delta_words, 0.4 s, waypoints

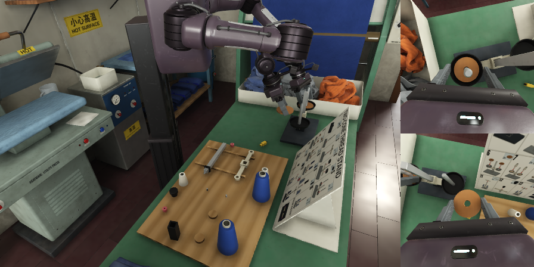R 301 548 929, 42 90 -9, -20 0 -98, 63. L 462 624 1116, 31 90 -32, -72 0 -70, 78. Base. Camera 756, -5 57 82, 100 9 0

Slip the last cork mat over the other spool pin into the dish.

R right 35 up 13 away 18 tipaway 0 close 9 L left 57 up 41 away 18 tipaway 7 tipleft 7 B500500500
